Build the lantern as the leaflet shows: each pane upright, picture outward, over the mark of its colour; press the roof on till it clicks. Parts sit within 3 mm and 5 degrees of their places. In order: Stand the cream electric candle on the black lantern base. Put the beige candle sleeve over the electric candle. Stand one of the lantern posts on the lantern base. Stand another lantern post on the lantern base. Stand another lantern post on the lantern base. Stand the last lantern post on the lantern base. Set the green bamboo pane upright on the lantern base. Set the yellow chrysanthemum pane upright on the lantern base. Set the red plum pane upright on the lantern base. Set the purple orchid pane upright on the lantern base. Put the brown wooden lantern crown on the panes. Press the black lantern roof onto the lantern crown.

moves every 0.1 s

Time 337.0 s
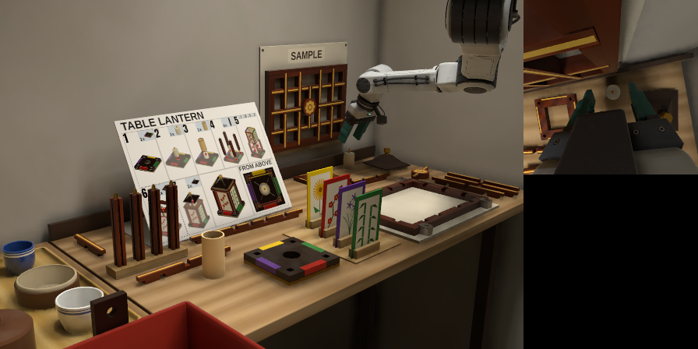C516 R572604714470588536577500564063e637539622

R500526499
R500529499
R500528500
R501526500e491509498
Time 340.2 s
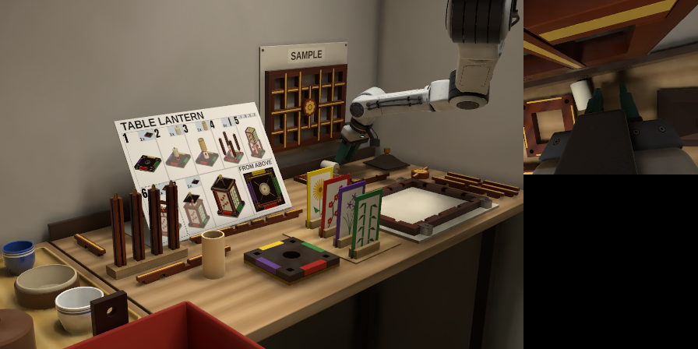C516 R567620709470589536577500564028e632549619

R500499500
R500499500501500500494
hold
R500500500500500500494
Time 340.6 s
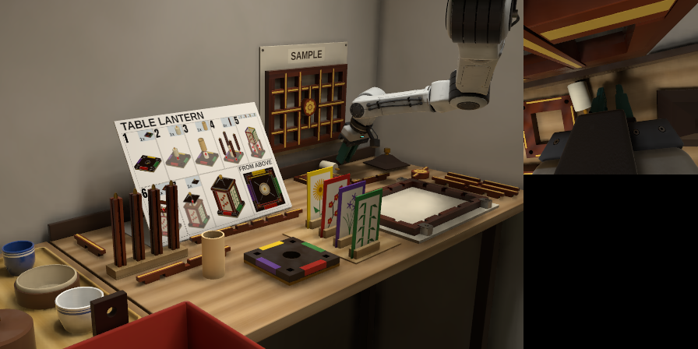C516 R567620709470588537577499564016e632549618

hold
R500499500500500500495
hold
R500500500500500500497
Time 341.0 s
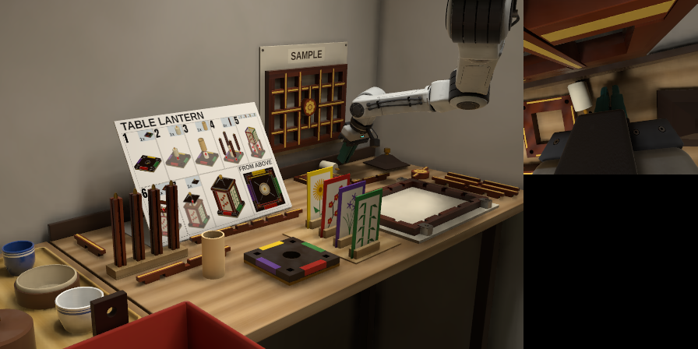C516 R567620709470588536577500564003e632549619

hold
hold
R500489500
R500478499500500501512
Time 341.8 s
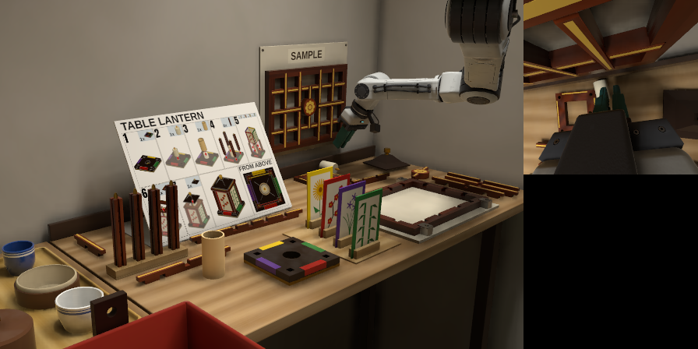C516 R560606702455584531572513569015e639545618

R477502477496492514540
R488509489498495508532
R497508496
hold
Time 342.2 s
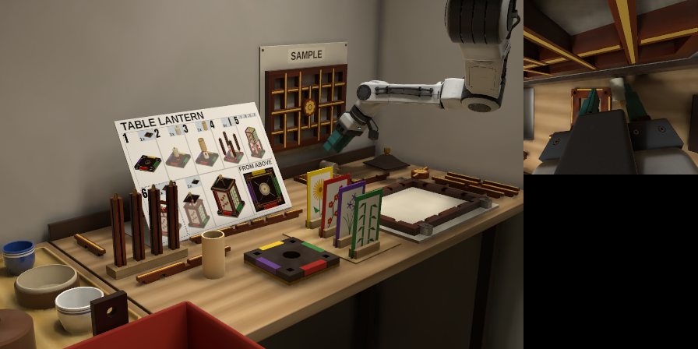C516 R556608698445580526566522572051e639550615

hold
hold
R500509500
R500518500499501500500
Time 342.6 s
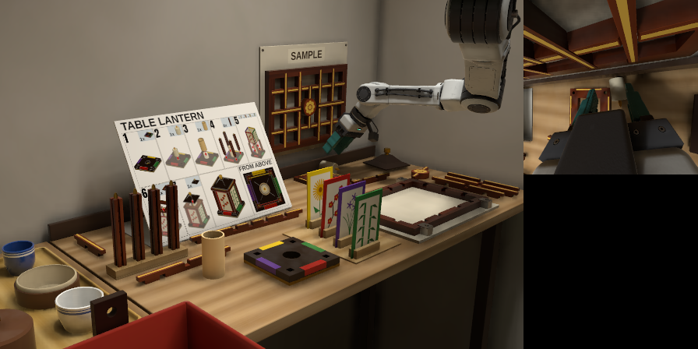C516 R556611698445580525566522572052e639550615

R500522500
R500519500
R500517499
R500515499
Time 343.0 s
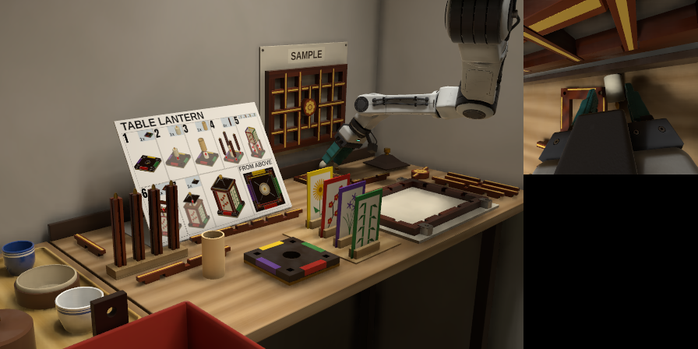C516 R555619697445580525566523572052e636554614

R501514500e496502500
R501512500
R500507500
hold
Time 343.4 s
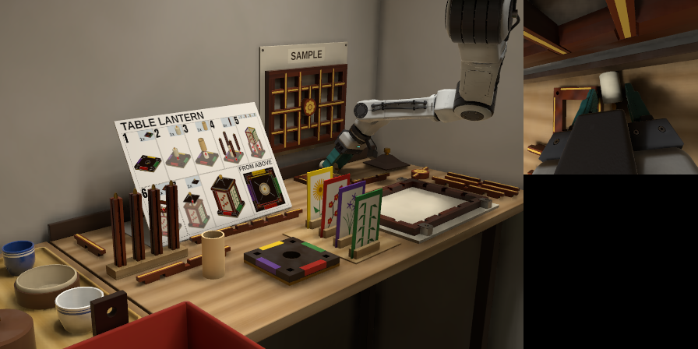C516 R556623697445580525566523572052e634555614

hold
R500499500500500500494
hold
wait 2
R500500500500500500494
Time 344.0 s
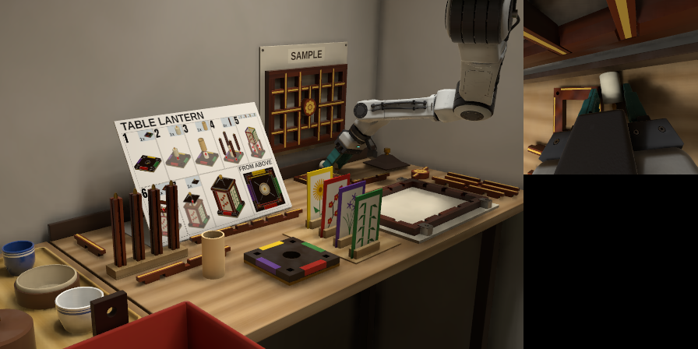C516 R556623697445580525566523572046e634555614

hold
R500500500500500500494
hold
R500500500500500500494
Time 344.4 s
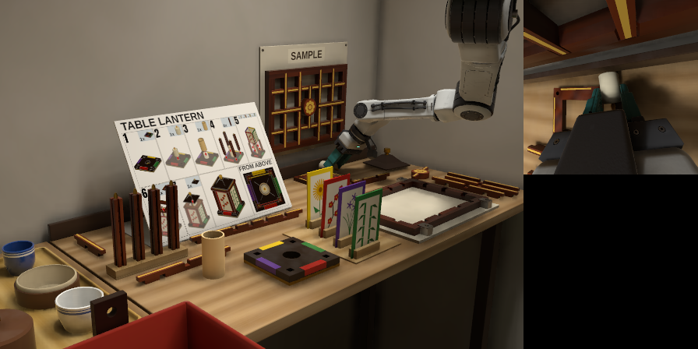C516 R556623698445580525566523572035e634555614

hold
hold
hold
R502488498
R504476495499499499500
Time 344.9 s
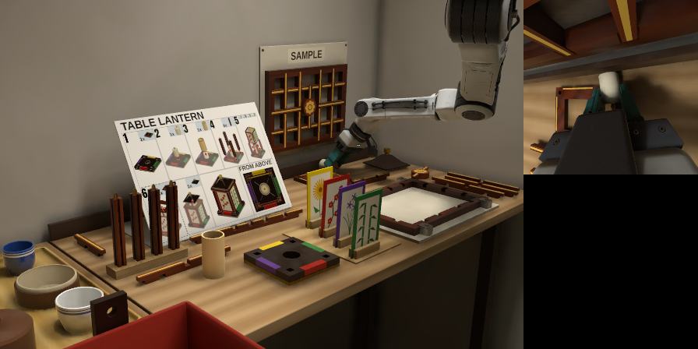C516 R556620697446580525566522572035e635554613

R510465488497494496500
R514461481494489493500e522471509
R519458474492483489500e521461513
R523459469491478485500e515456516
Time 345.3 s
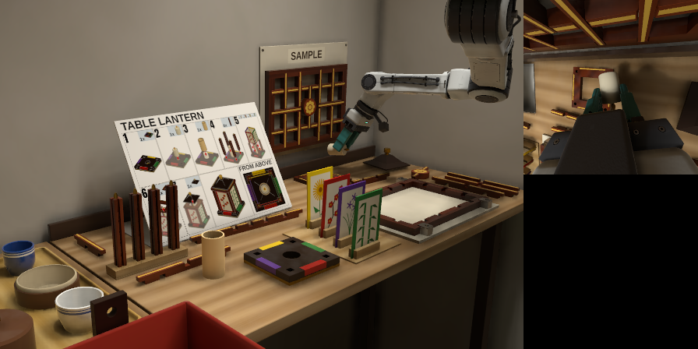C516 R562604688453588509555521581035e644544616

R523466467491472480500e502455520
R521474467491468476500e489454524
R518480469494465473500e480457524
R518483472497464471500e477461520
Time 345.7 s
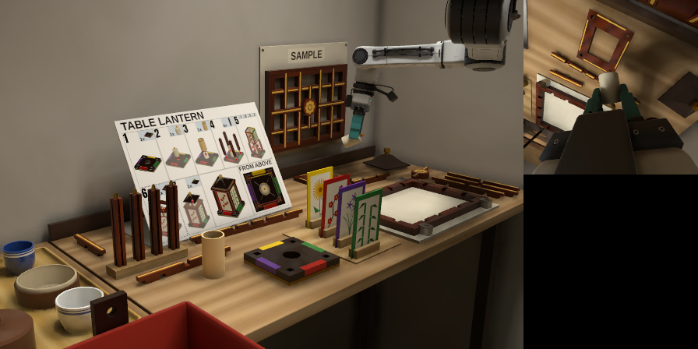C516 R571594675488598486520517597035e642526625

R517484474501464471500e480465515
R517484477505463472500e481467513
R517483479509462473500e487468509
R515482481512462474500e491469506
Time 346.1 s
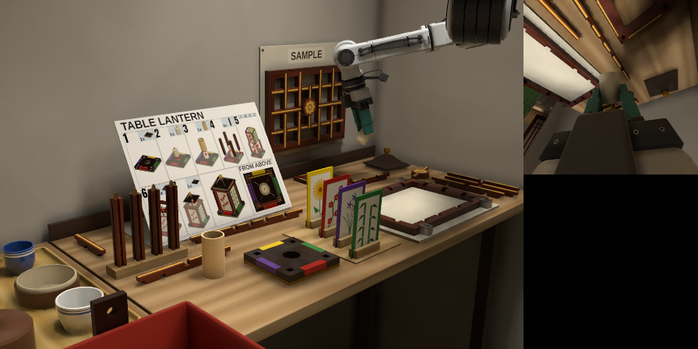C516 R578587665533595501472509596035e635512630

R514481482516462476500
R511481484518462479500
R509482485519464482500
R507483486519466485500
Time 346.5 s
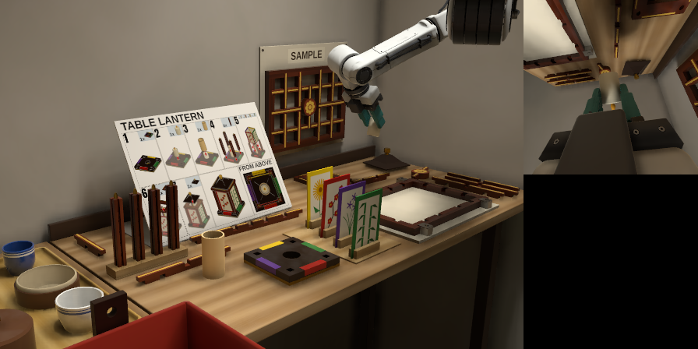C516 R582579659546576546427502569035e634501631

R505486489516473490500
R502490492511482494500
R500495496506491497500
hold
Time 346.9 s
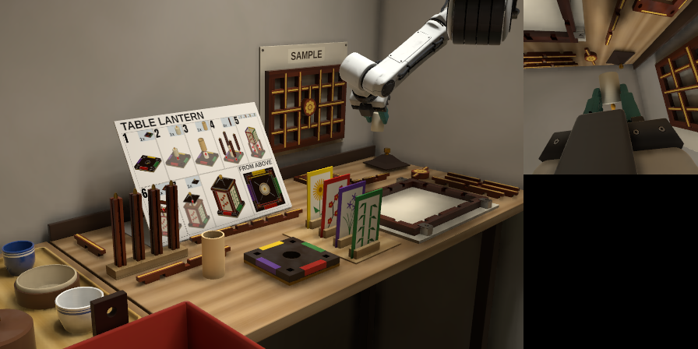C516 R583576656538564566413500550035e634496631

hold
hold
B500504503
B499512508
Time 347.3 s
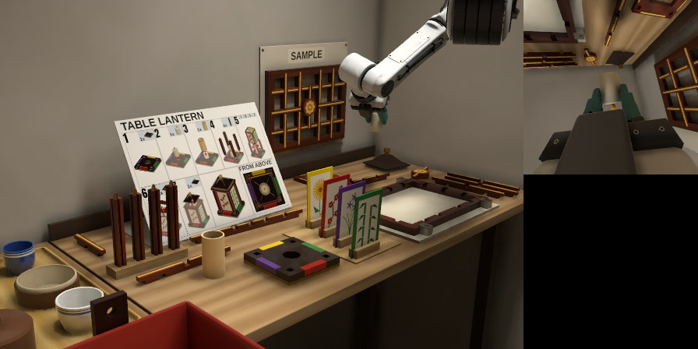C516 R582576654538564566413500550035e633496630

B498521514
B497529519
B496537524
B495543529
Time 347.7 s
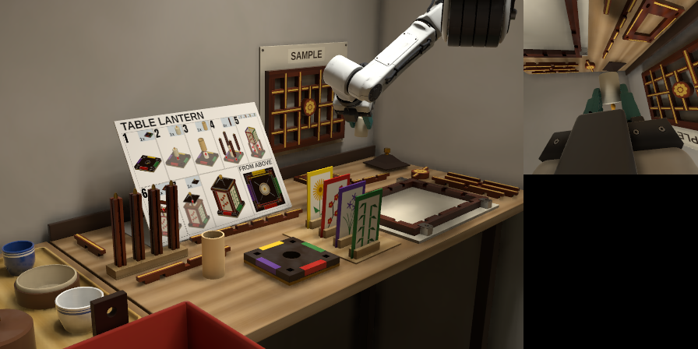C516 R566576635534564569410500544035e620496616

B494548532
B493552535
B493556537
B493558539
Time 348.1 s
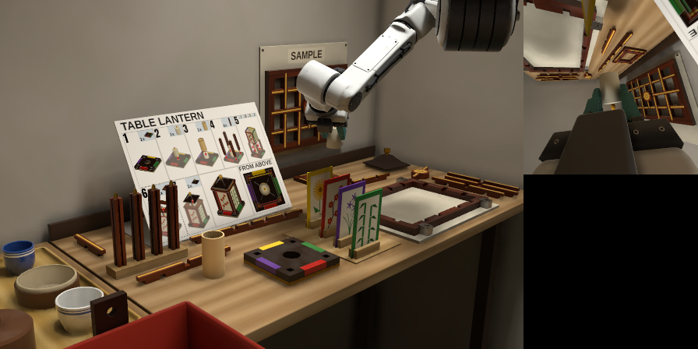C516 R543576600526564572406500534035e599496588

B492558539
B492557538
B493555537
B494551535
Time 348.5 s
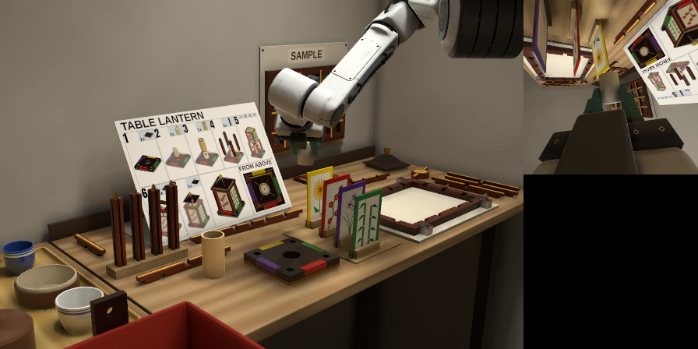C516 R524576565518564574403500524035e580496555

B495546531
B495541527
B496534523
B497527518
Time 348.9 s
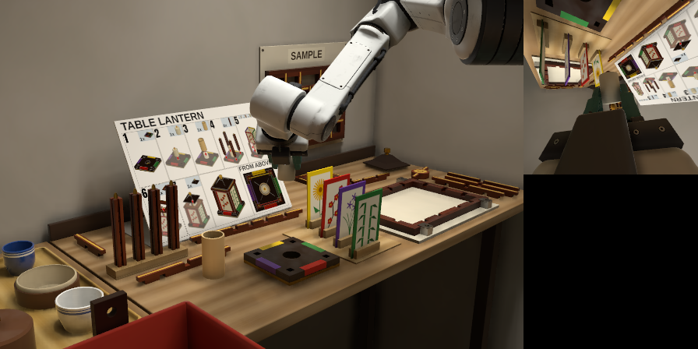C516 R511576532511564576401500515035e568496530

B498518512
B499510506
hold
hold
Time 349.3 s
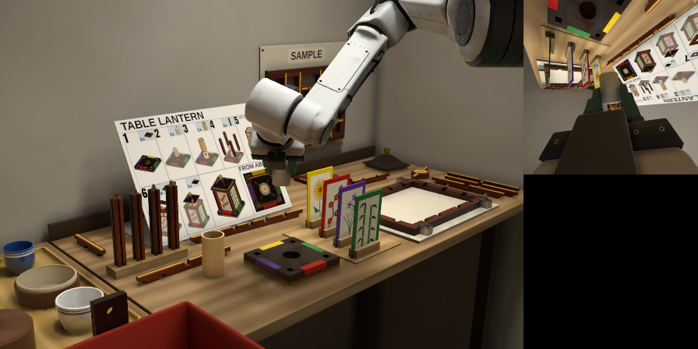C516 R509576526510564576401500513035e565496522

hold
hold
R506510498503497500500
R511522496505495499500
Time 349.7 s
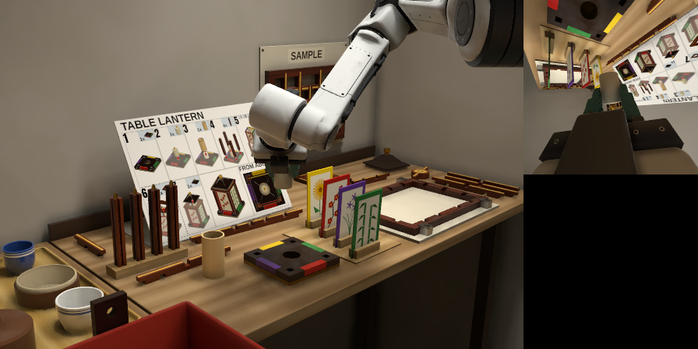C516 R510577526509563577401500512035e565497522

R512534495506495499500
R510541495505496500500
R507543497503497500500
R503539498
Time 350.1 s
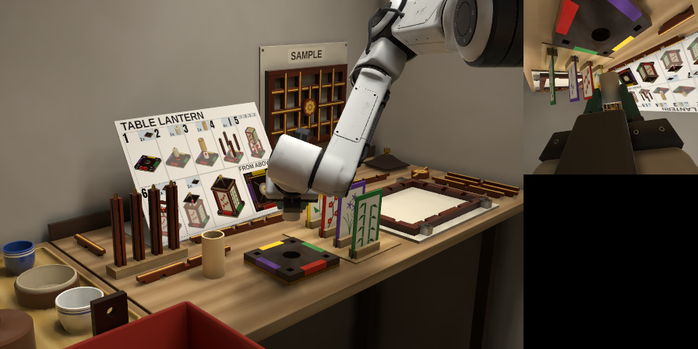C516 R514595524505557582400500506035e563509522

R501535499e500533496
R501531500e509537495
R501526500e513534495
R500521500e511527495
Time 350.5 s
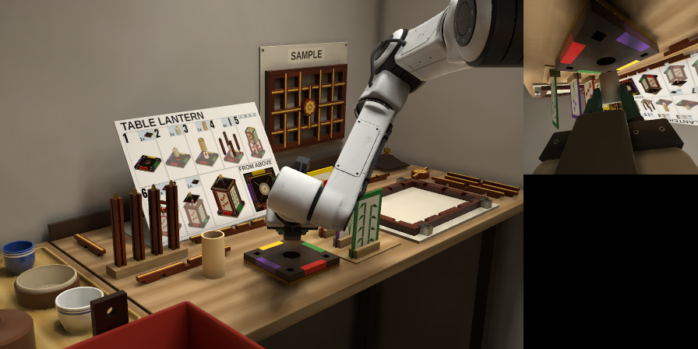C516 R515608524505558582400500506035e565524520

R500512500e506517496
R500504500
hold
hold
R501501500
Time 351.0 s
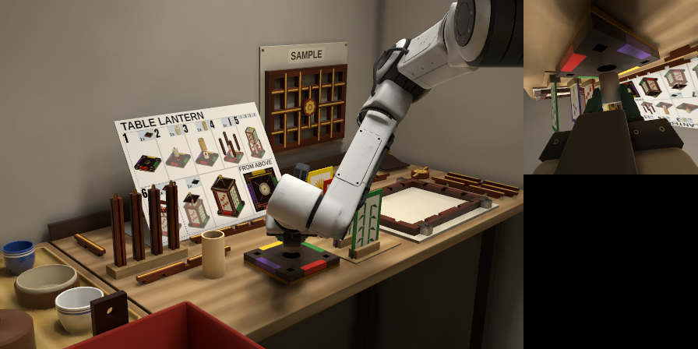C516 R514610524505558582400500505035e566528519

R501503500
R500504500e502507498
R500504500e503507498
R501504500e503507498
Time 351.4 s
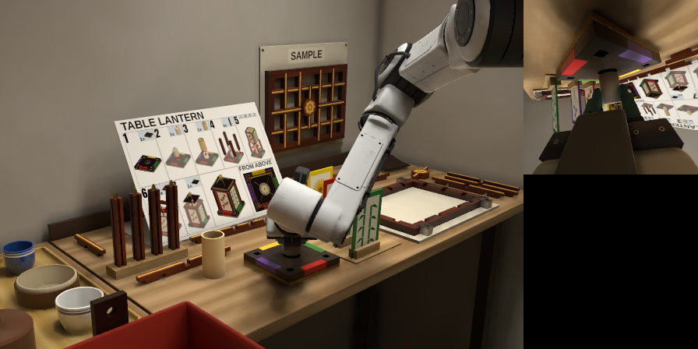C516 R515612524505558582400500506035e567530519

R500505500e502506498
R500505500e501506498
R500505500e501506498
R500505500e502506498
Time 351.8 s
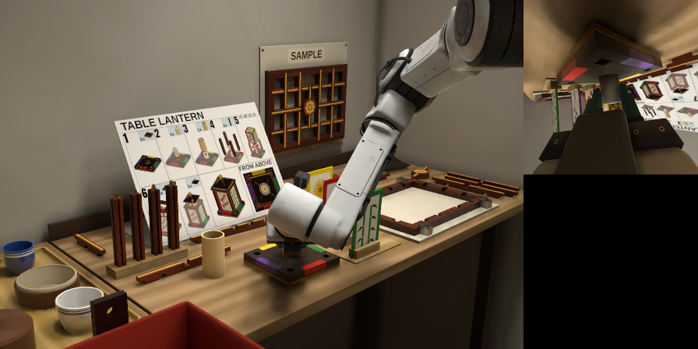C516 R515614524505558582400500505035e568532518

R500504500e502506498
R500504500e502506498
R500505499e502506498
R500504500e501505498
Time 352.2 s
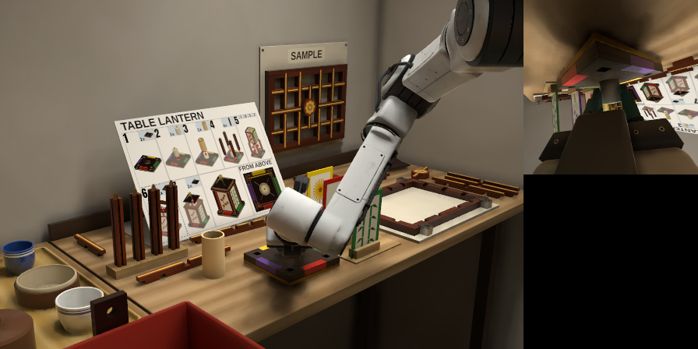C516 R515616524505558582400500506035e569535517

hold
hold
R501500500500500500517
hold
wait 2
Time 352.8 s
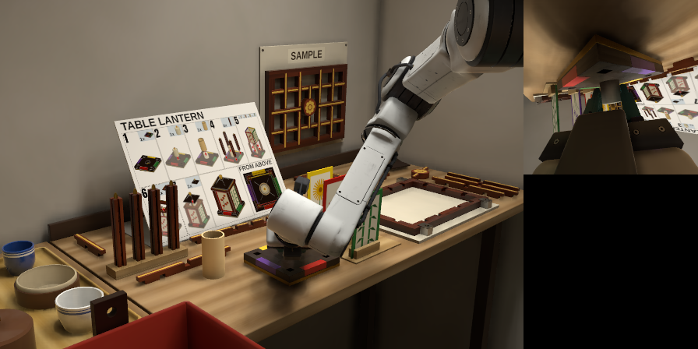C516 R515617524505557582400500505035e569535517

hold
hold
hold
hold
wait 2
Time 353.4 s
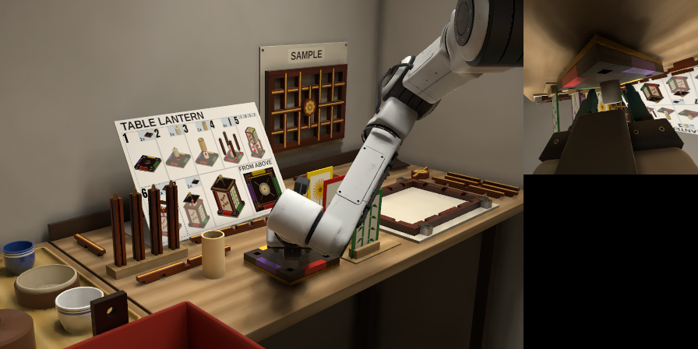C516 R515617524505557582400500506052e569535517

R500488499
R500476499
R500466500
R498461500499500500503
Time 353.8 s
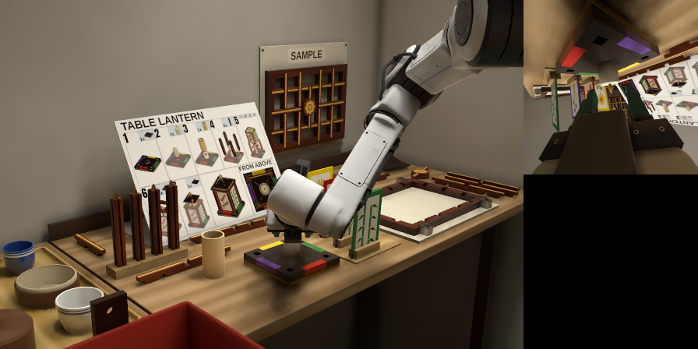C516 R515606524504558582400500505052e571531519

R492459498494500500500
R483462496488500501508
R468474493478501501500
R455488489469501501508
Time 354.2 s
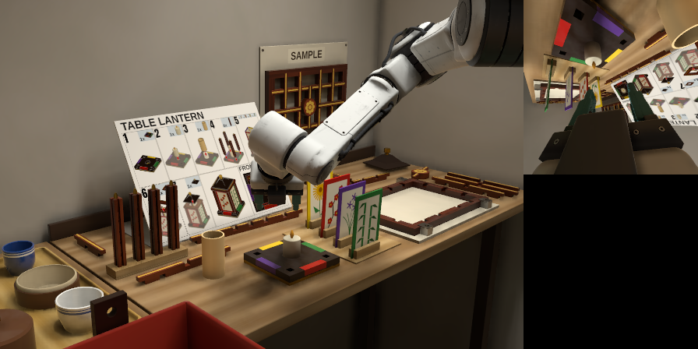C516 R507593522504571570400500506060e573521521

R447500486463501502500
R445507484461502503505
R447509484462502503500
R453510485466501503500
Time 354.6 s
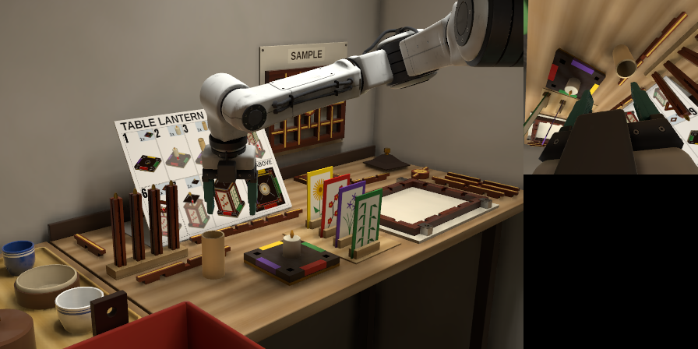C516 R482595516502599517400500508071e566522521

R468512490477501502500
R484515495488500501500
R495511498495500501500
hold
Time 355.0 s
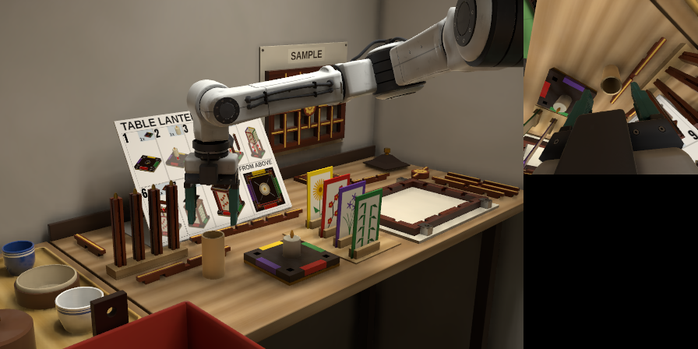C516 R476600514500600500400500509071e560527519

R500500500
hold
hold
R500510500
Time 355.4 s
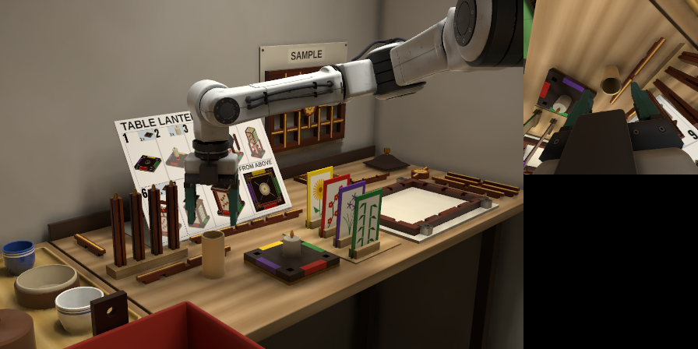C516 R475600514499600500400499509071e560527519

R500520500
R500525500
R500524500501500500500e496508497
R500522500e496508497
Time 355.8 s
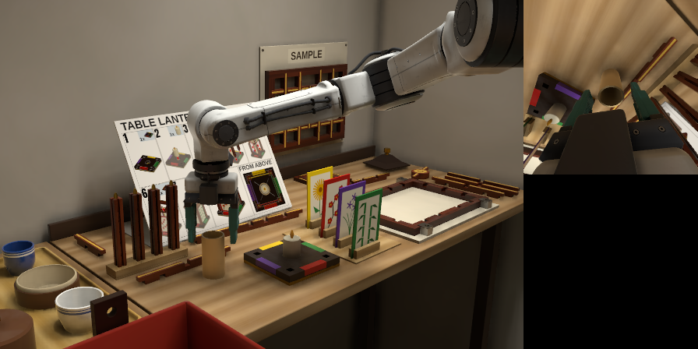C516 R475609514500600500400500509071e559532517

R500519500
R501511500
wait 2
R500500500500500500497
hold
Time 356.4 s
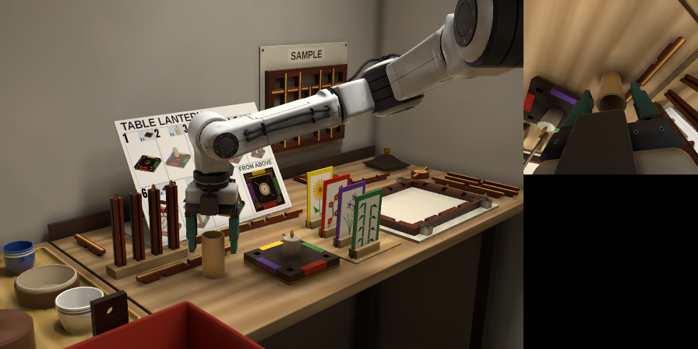C516 R475614514500600501400500509071e559535516

hold
hold
R500499500500500500497
hold
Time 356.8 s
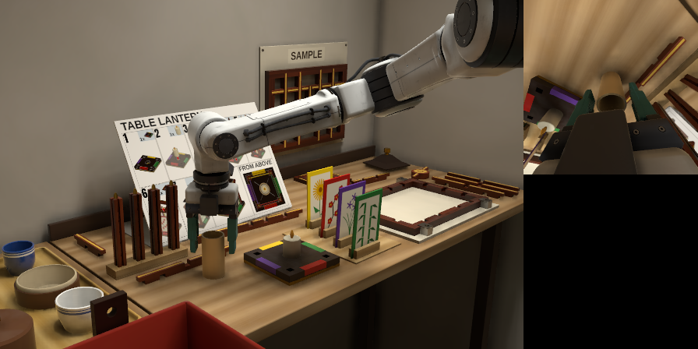C516 R475615514500600501400500509065e559535516

R500499500500500500497
hold
R500500500500500500497
hold
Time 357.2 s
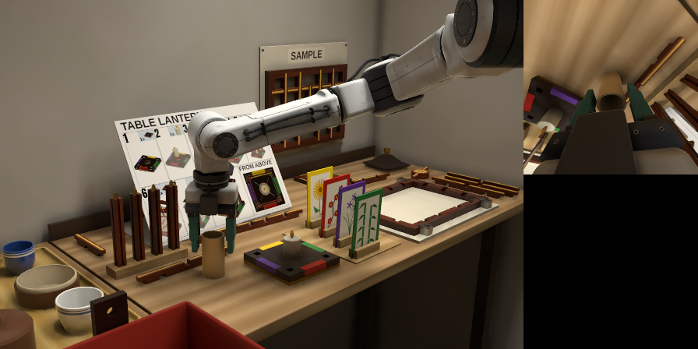C516 R475614514500600501400500509059e559535516

R500500500500500500497
hold
R500500500500500500497
hold
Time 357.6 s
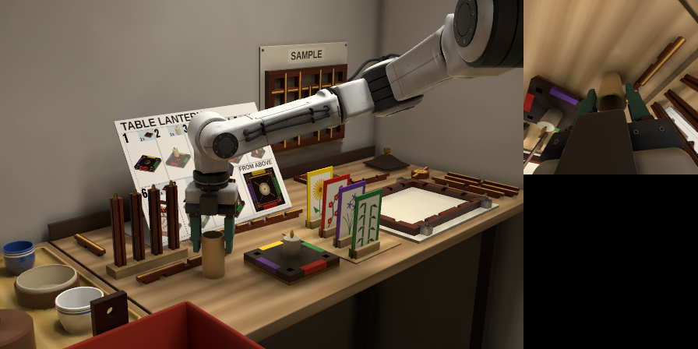C516 R475614514500600501400500509053e559535516

R500499500500500500497
hold
R500499500500500500497
hold
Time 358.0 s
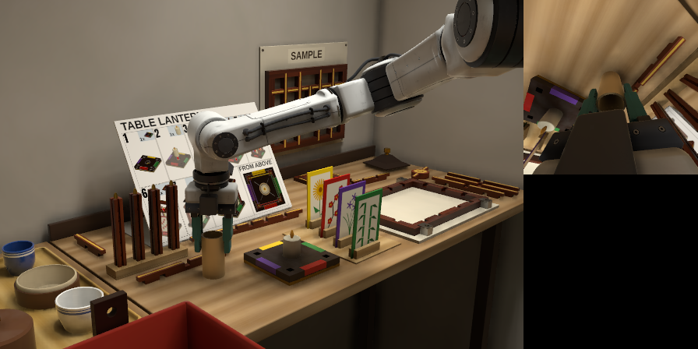C516 R475614514500600501400500509047e559535516

R500500500500500500497
hold
R500500500500500500497
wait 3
R501487500
R501472500
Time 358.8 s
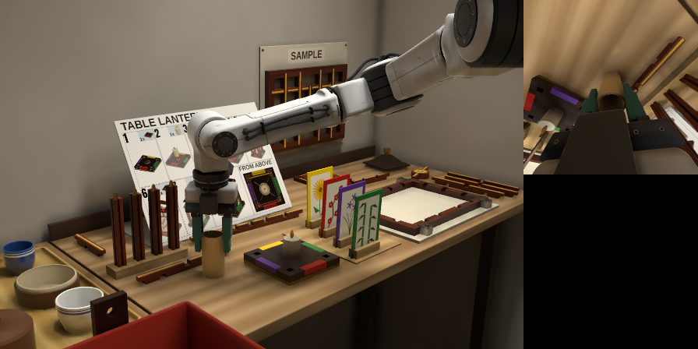C516 R475613514500600501400500509045e559534516

R502459500
R505454502
R515452504e519471510
R527454507
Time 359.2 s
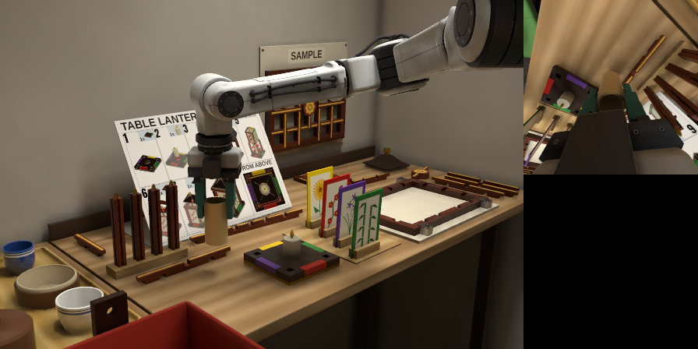C516 R478594515500600501400500509045e563524520

R542464511
R554477515
R560491516
R559504515e558498493
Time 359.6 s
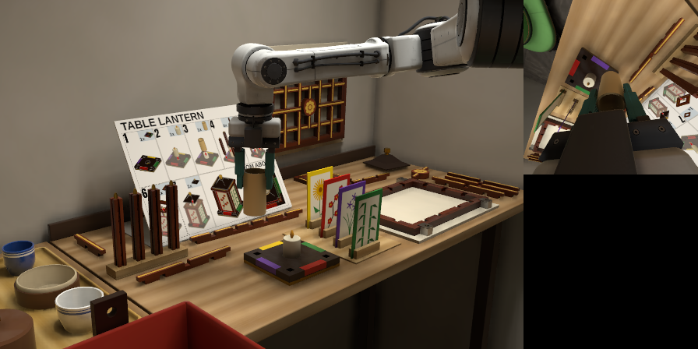C516 R499584520500600501400500509045e585518521

R548518512e545504491
R534527509
R518529505
R508524502500501500500
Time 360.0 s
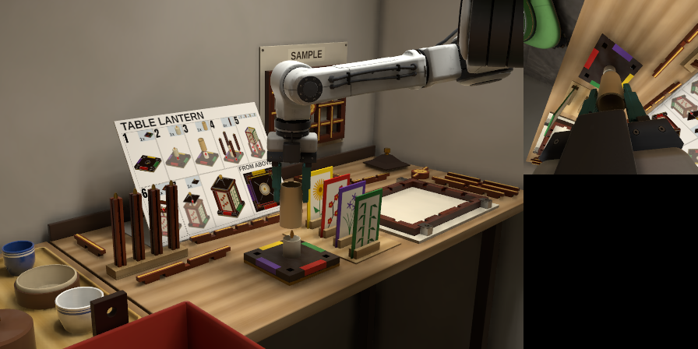C516 R514593524500600500400500509045e599522517

R502514501
R500505500
hold
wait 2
R500500500
